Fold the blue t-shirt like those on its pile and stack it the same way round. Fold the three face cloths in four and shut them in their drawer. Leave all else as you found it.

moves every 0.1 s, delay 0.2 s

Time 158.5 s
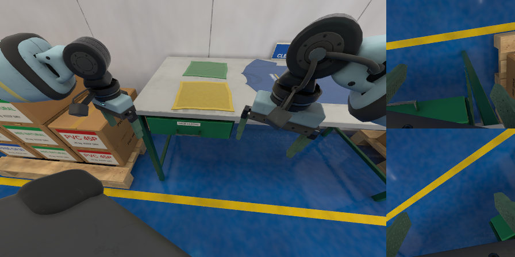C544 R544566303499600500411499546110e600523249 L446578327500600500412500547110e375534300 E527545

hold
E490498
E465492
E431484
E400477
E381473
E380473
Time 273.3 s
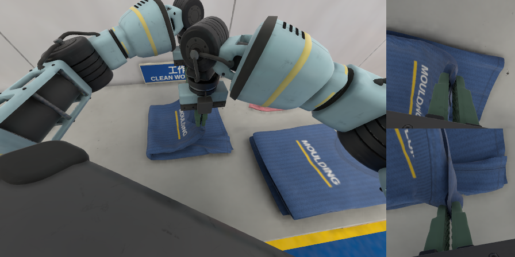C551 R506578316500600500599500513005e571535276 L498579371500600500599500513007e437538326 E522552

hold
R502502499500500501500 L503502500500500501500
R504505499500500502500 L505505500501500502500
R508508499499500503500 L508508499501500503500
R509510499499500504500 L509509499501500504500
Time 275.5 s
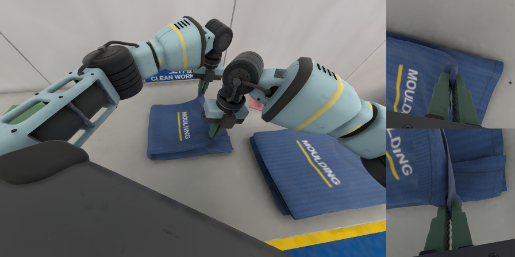C551 R517590314483598498598518513005e589547270 L510590370482598505598517513007e457541324 E522552

R495500499 L495500499 B502496500
R494500499 L494500499 B503494500
R493500499 L493500499 B504493500
R491500499 L491500499 B505492500
R489500499 L489501499 B506491500
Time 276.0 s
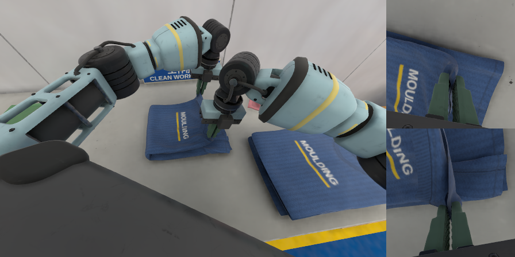C551 R515590314483598498598518513005e587547270 L507590370482598505598517513007e454541324 E522552

R488500498 L487501499 B506489500
R487500498 L487500498 B507488500
R487500498 L487499498 B507488500
R485500498 L485500499 B507487500
R484500498 L484501498 B508486500
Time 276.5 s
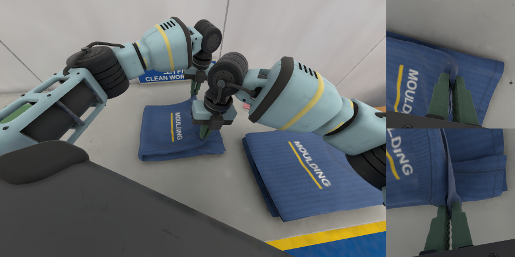C551 R508590313483598498598517513005e583547272 L501590369482598505598517513007e446542325 E522552

R484500498 L484500498e483497501 B508486500
R485500498 L485500498 B508486500
R484500498 L484499498 B508486500
R484500498 L483500498 B508486500
R485500498 L484500498 B508486500
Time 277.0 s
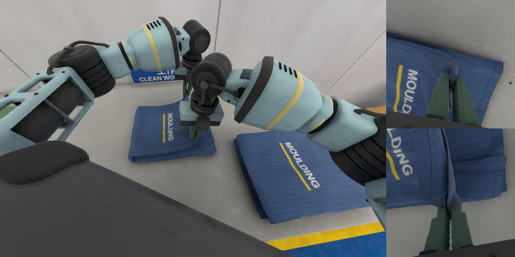C551 R499590312483598498598518513005e576546275 L492590368482598505598517513007e436541326 E522552

R486500498 L486500498 B508487500
R486499498 L487500498 B507488500
R487500498 L487500499 B506489500
R488500498 L488500498 B506490500
R490500498 L489500499 B506491500
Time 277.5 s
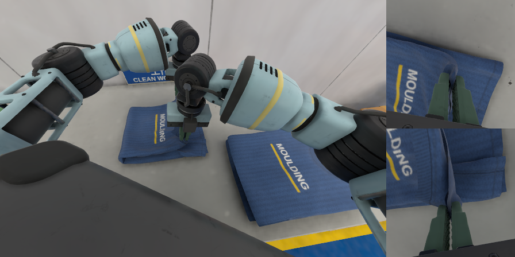C551 R492590311483598498598518513005e570546276 L485591367482598505598517513007e428542325 E522552

R491500499 L491500499 B505492500
R492500499 L492500500 B504493500
R494499499 L494500499 B503495500
R496499499 L496500499 B502496500
hold
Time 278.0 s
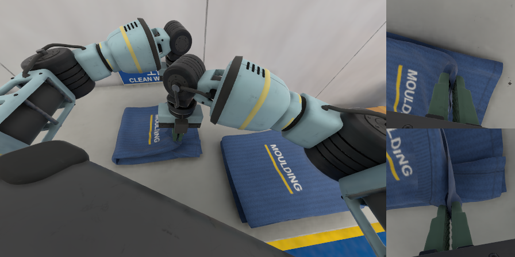C551 R487590310483598498598518513005e565546277 L480590366482598505598517513007e423542325 E522552

hold
hold
hold
hold
R502503500500500502500 L502503500500500502500
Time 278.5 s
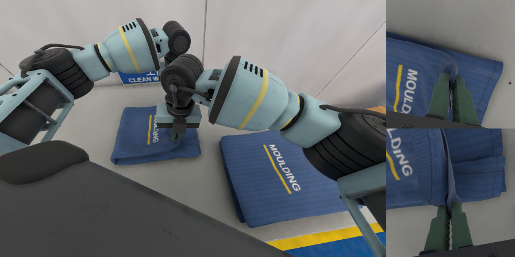C551 R486590310483598498598518513005e565546277 L479590366482598505598517513007e423542325 E522552

R503506499499500503500 L503505500500500503500
R505509499499500505500 L505508499499500505500
R506510499499500506500 L506510499499500507500
R508513499499500508500 L507513500499500508500
R508514499499500509500 L508515500499500508500
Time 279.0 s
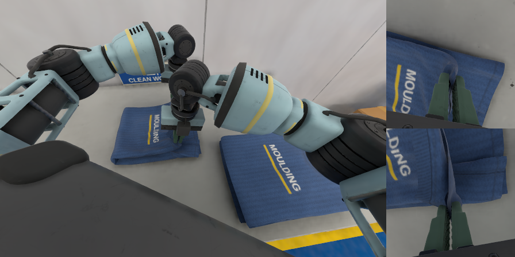C551 R488592310477597497597523512005e568548276 L480593366476597504597523513007e426543325 E522552

R507514499498500509500 L508515500499500508500e522500501
R507514499498500508500 L507514499499500509500e525496501
R507515499499500508500 L507513500500500509500e525499500
R507515499499500508500 L507514501499500508500
R506513500499500508500 L506514501499500507500
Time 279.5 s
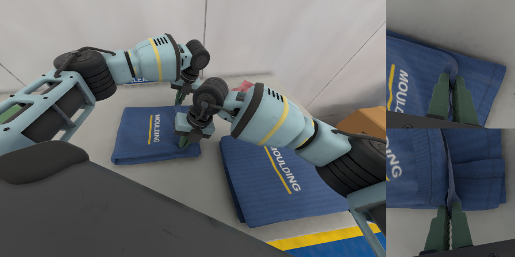C551 R492601310461592495591539512005e579560272 L485601366460592502591540512007e441544326 E522552

R505511500499500507500 L505513501499501506500
R504509500499500505500 L504510500500501505500
R503507500499500504500 L503507500500500504500
R502504500 L502504500
L501502500500500501500
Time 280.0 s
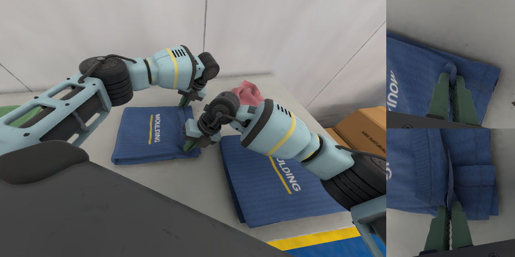C551 R494606310451587494587549511005e584566268 L487607366451587501587549511007e449547325 E522552

hold
hold
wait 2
R500500500500500499510 L500500501500500499500
R501500500501500497512 L500500501500500497510
R501501500501500495500 L501500500500500495500
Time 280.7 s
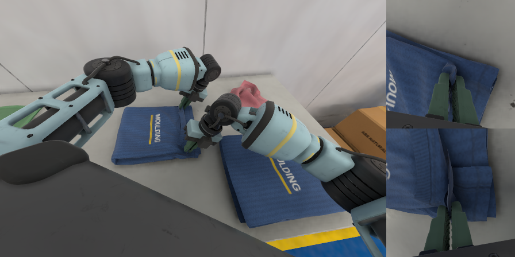C551 R495607310451587494586550511005e584567267 L488608366450586501586550511007e451548324 E522552

R500500500500500495511 L501500500501500494516
R501500501500500494500 L501501500501500494500
R501500501501500494506 L501501500501500495506
R501501500501500495500 L501500500501500495500
R501500500501500497500 L500500500500500496500
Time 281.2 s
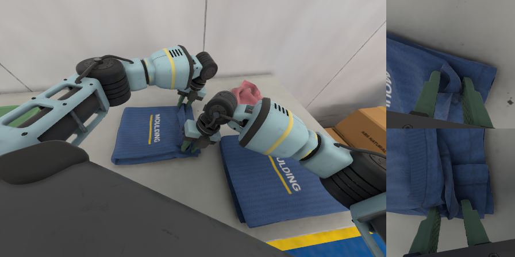C551 R495607310459591494590541511034e582564270 L488608366458591502590542512033e446547325 E522552

R500500500500500498500
R500500500
R500500500500500500500
hold
hold
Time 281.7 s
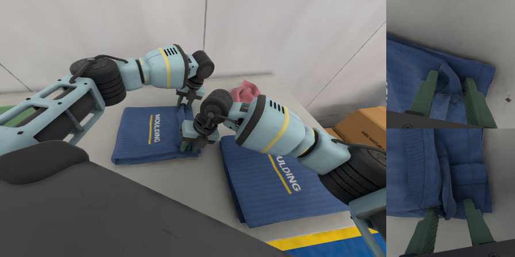C551 R495607310463593495592537512034e581563270 L488608366462592502592537512033e443548325 E522552

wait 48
R503500502500500498500 L503500499501500498500
R506501504501500496500 L506501498502500496500
R508502506501500493500 L509502497502500494500
R509502507501500492500 L511502496502501492503
R511501508501500491500 L513501497503501491500
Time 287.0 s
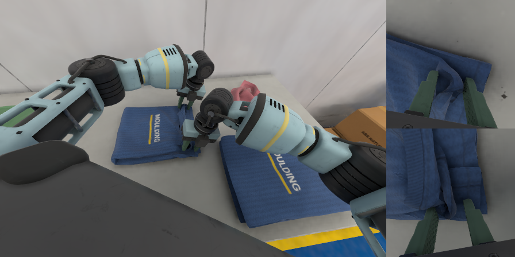C551 R498607311468595496594532512034e580561271 L490608365467594504594532513033e442548325 E522552

R513501508501500490500 L515500498503500491500
R515501507501500492500 L517501498503500493497
R516501507501500494500 L517502498502500495500e505499500
R517501507501500494500 L519501499502501496500
R516500507501500494500 L518500500502500496500
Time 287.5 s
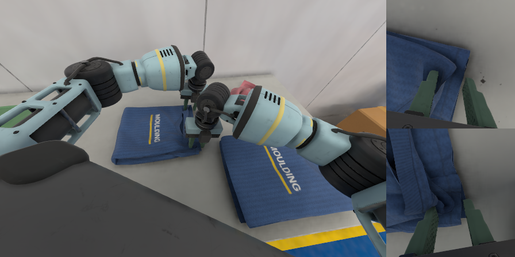C551 R505608315483598498598517512034e579556273 L499609364480598509597518513033e440549325 E522552

R514500505501500495500 L515501500502500496500
R511501504501500495500 L512501500502500496500
R507500502501500495500 L508500500501500496503
R503498501500500496500 L503498500501500496500
R501495500 L500495500501500497500
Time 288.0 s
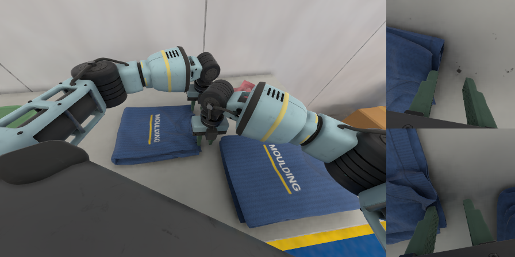C551 R511608318492600499599508513034e579554273 L506609364487598512598512513034e443549325 E522552

R500493500500500498500 L501493500500500497500
R500490499501500498500 L501490501500500497500
R500488499501500498500 L500487501501500497500
R501485499500500498500 L500484500501500497500
R501483499500500498500 L501483501
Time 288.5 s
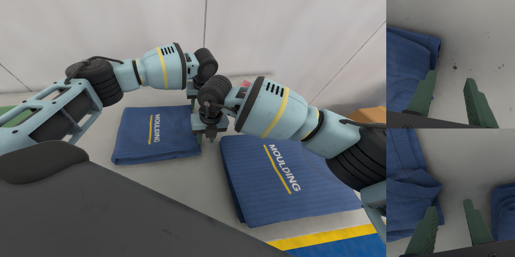C551 R512605318496600500599504513034e578551273 L506606364493599513599506513036e440549325 E522552

R500483499 L501483501500500498500
R500484498500500499500 L501483501500500498500
R500487498500500499500 L499486501500500498500
R501490499500500499500 L500490501
R501495500500500499500 L500495501500500499500
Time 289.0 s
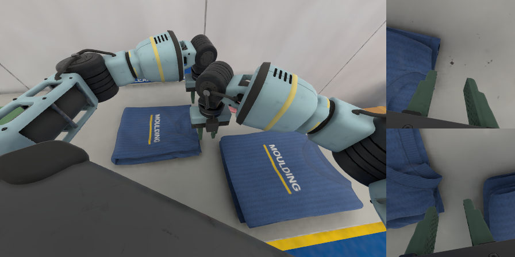C551 R512596317499600500599501513034e578546274 L507597365497599514599501513036e438545326 E522552

R500499500 L501498500
hold
L500500500
R500500500500499500503
R499500499500497500500 L499500500500497500500
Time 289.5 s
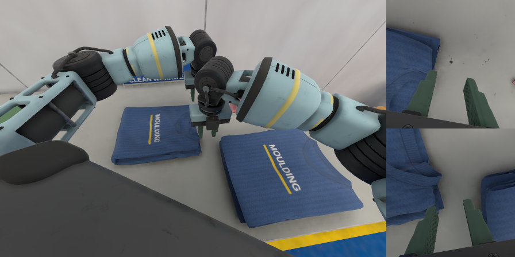C551 R512594317500600500599500513034e578544274 L507595365498599514599500513036e437544326 E522552

R498500499500494500504 L498501500499494500500
R497501499501491499500 L496501501498491500500
R497501499501489499500 L496501501498489500503e500497500
R496501498501487499500 L495501500498487500500
R496502498501485499504 L494501500498485500500
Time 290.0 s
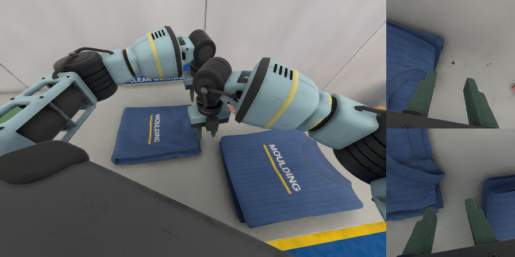C551 R511594316501600501597499523038e577544274 L506595365497599512597500524036e438544326 E522552

R496502498501484499500 L494502500498484500500
R496502498501485500500 L495502501498485500504
R496501498501485500500 L495501501498485499500
R496501498501485499504 L495501500498485499500
R495501497501484499500 L494501500498484500500
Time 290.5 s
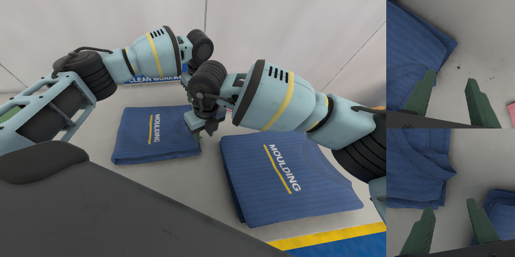C551 R509595315501600504586497551042e576544275 L503596365495600507586501552040e437544326 E522552

R495502497501484499500 L494501500497484500503
R496502498501485499500 L495501501497485500500
R495501498501485499504 L495502501498485500500
R495501498502485499500 L495502500498485500500
R495501498502485499500 L494501500498485500500
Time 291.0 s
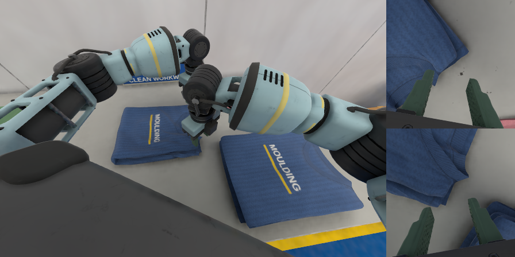C551 R507596314502600506569494572050e575544275 L500596365494600501569503572043e437545326 E522552

R496502498501485499500 L495501500498485499500e496498500
R496502498501485499503 L495502501498484499503
R496502498501485499500 L495501501498484500500
R495501498501485500500 L495501500497485500500
R495501498501485500500 L495501500498485500500
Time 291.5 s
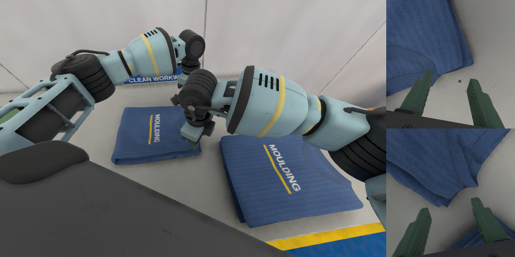C551 R504597313502600509546491588053e574544275 L497597366495600496545506589046e435546326 E522552

R495501498501484499504 L495502501498485500503
R495501498501484499500 L495501501498485500500
R495501498501485499500 L495501501498485499500
R495502498501485499500 L495501500498485499500
R495502498501485499504 L495501500497485500500
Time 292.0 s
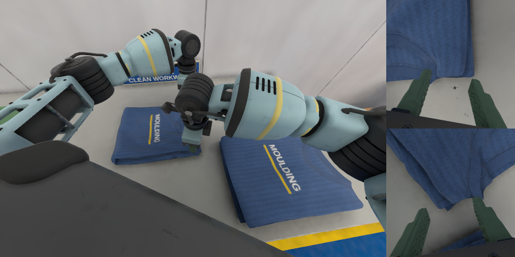C551 R501597312500599512516488598057e573543275 L494598366498600491515510598049e433547326 E522552

R496502498501486499500 L496501500497486500500
R497501498501488499500 L497501501498487500503
R497501498501490500500 L497501501499490500500
R497501499500492500500 L498501500499493500500
R499501499500496500500 L499500500500496500500
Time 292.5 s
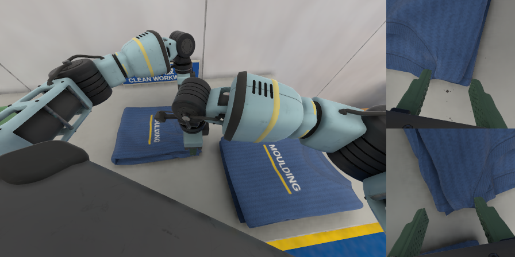C551 R499598311499599514493486599061e573543276 L492598366501599487492513599052e432548325 E522552

R499500500
hold
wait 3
R501502500 L500503501
R501504501 L500505501
R501507502 L501508502
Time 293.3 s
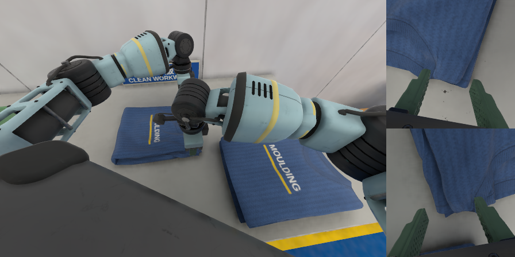C551 R499598311498599514488486598061e573543276 L492598366501599487487514598052e431549325 E522552

R501508502500500500503 L501509503500500500503
R501510502 L501511503
R501511502 L501512502e502502500
R500512501 L501512501
R500511500 L500512502
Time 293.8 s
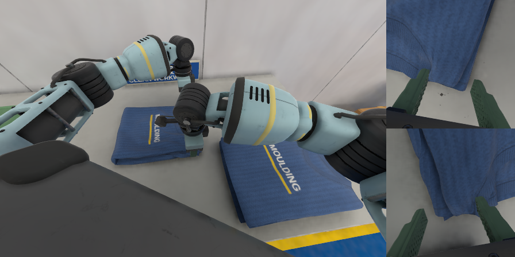C551 R499602311498599514487486598064e573545276 L492603367501599486487514598055e432551325 E522552

R500511500 L500513501
R500511500 L500512500
R500511500 L500511500
R500510500 L500510500
R500508500 L500508500
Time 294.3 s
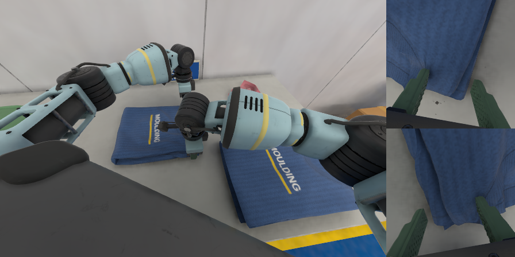C551 R499608312498599514488486598064e573549275 L492609368501599487487514598055e433553325 E522552

R500506500 L500506500
hold
hold
L500501500
hold
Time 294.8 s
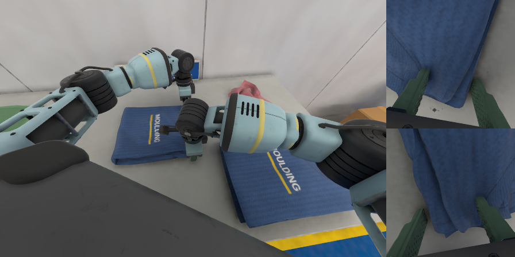C551 R499612312498599514487486598064e573551275 L492613368501599487487514598055e433555325 E522552

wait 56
R500502501500500500495 L500501500499500500497
R500502502501500500491 L500502499499500499493
R500502502 L500502499499500499500
R500502502501500500495 L500502499499500500496
R500502503502500500500 L500502498498500500500
R500502502502500500495 L501502498498500500496
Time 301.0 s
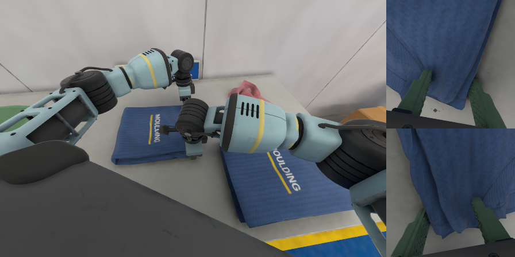C551 R499612312498599515487485598051e573551275 L492613368502599485488515598045e433555325 E522552

R500502503 L501502498498500500500
R500502503501500500495 L501502498498500500495
R500502503502500501500
R500501502503500501496 L500502498498500500497
R500502502 L500502498497500499500
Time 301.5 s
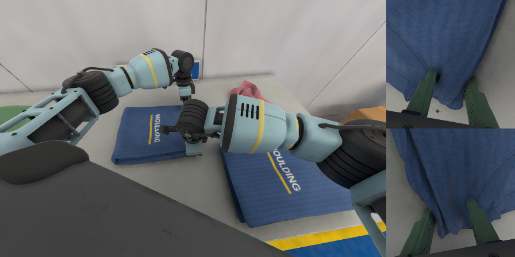C551 R499612314498598518487482597041e573550275 L492613367502598482487518598037e434555325 E522552

R500502502502500500495 L500502498497500499495
R500502503503500500500 L501502498497500500500
R500502502503500500495 L501502498497500500496
R500502503504500500500 L501502498497500499500
R499502503504500501495 L500502499497500499496
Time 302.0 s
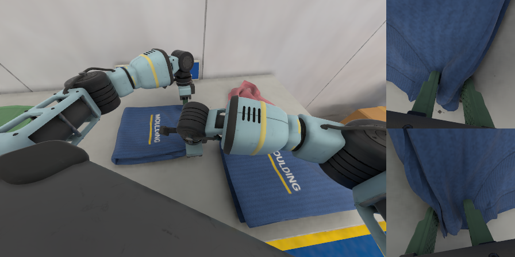C551 R499612315497597523487477596029e574550275 L492613366503597478487523597026e435556325 E522552

R499502503504501501500 L500502498497500500500
R500502502505501501495 L500502499497500500495
R500502503505500501500 L500503499
R500502503504500500495 L500503499500500500496
L501503499
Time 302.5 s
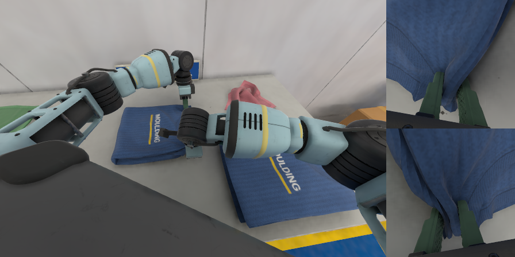C551 R499611316496595532488468594020e575550275 L492613365504596472488528595019e437556325 E522552

R500503502501500500495 L500503499500500500495
R500503503
L500504499
hold
R501504501
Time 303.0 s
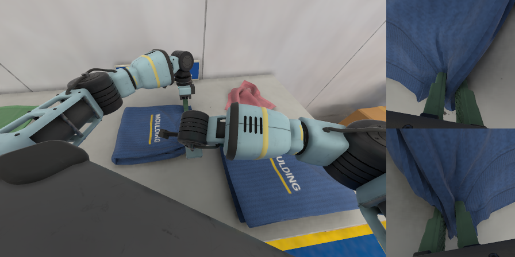C551 R499611317496594535488465593014e575550275 L493613364504596472488528595013e437556325 E522552

hold
R501503501499500500493 L500504500500500500493
R501503501499500500493 L500504500500500500493
R501504501499500499495 L500504500500500500495
R501505501499500499495 L500504501501500500495
R502505500
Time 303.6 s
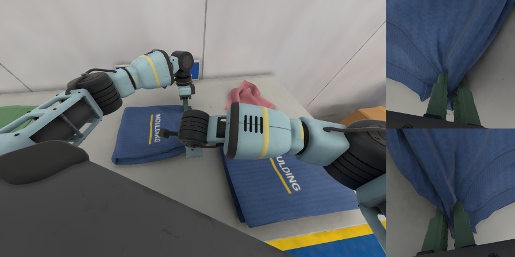C551 R498611317495594535488465593009e575550275 L493613364504596472488528595008e436556325 E522552

L500504501500500501500
hold
hold
hold
hold
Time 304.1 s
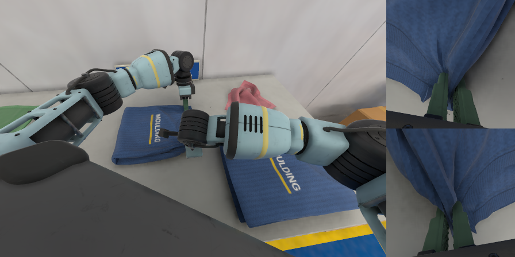C551 R498611317495594535488465593007e575550275 L493613364504596472488528595008e437556325 E522552

hold
R501500500 L499499500502500500500
R500494500498500499500 L498494500503500500500
R499488499497500499500 L498487500504500501500
R498482498497500500500 L498481500505500501500e489488501
R498477498497500500500 L498477499506500501500e488486501
R498475498 L496475498506500501500e486487500
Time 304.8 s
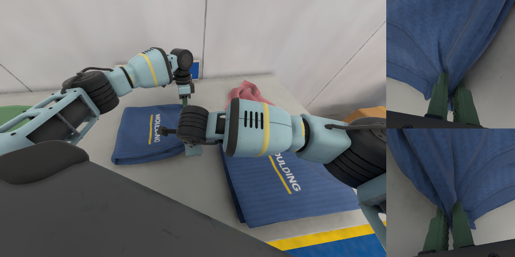C551 R498608316496595532488467594007e574549275 L492610364503597476488525596008e434555325 E522552

R497474497498500500500 L497475496506500501500e487488500
R497475496 L497475496506500501500e489489500
R498475496499500499500 L497475495505500501500e491489500
R497475494 L497474495505500500500e491488500
R497476493499500500500 L498476494505500501500e491488499
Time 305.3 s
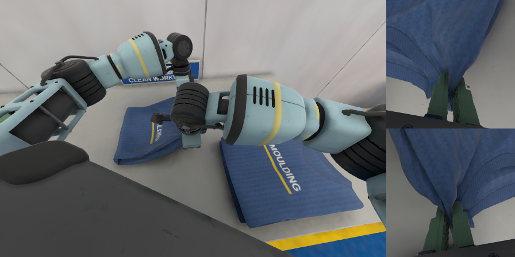C551 R497595315496596529488471595007e574542275 L491597362501599487487513598008e427548325 E522552

R498476492 L498476493506500501500
R499476492 L498476492505500501500
R498476491499500500500 L497475491505500501500
R498476490 L498477490505500501500
R498477489 L498477490506500501500
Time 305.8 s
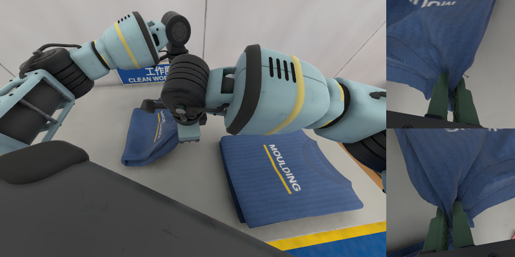C551 R496582311496596528488472595007e573534275 L489583359500600497487503599008e422542325 E522552

R499478489499500500500 L499478490505500501500
R499481490 L499480491504500501500e495484498
R499485492 L499485492503500500500e495483498
R500489493 L499489494503500500500e496485498
R500494496 L499495497
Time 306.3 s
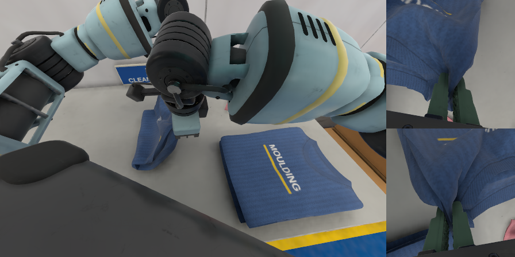C551 R495570306496596526488473596007e572528275 L489572354499600506487494599008e419536324 E522552

hold
L500501500
R500500500
hold
hold
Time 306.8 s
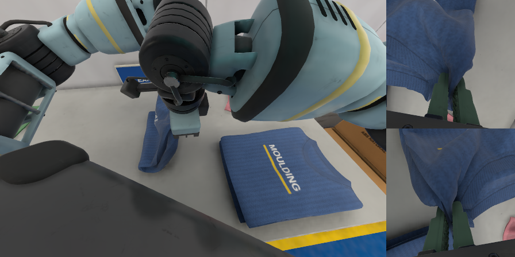C551 R495567304496596526488474596007e572526275 L488569352499600508487491599008e418532323 E522552

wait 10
R500498500 L500498500
R500493500e499491499 L500493500e503503501
R500486499e498484498 L500485500501500500500e504501500
R500480499e498479497 L500479500e505494499
R500475500500500500500e498475496 L500474500501500500500e505487498
R500471500e498472495 L500471500e506485498
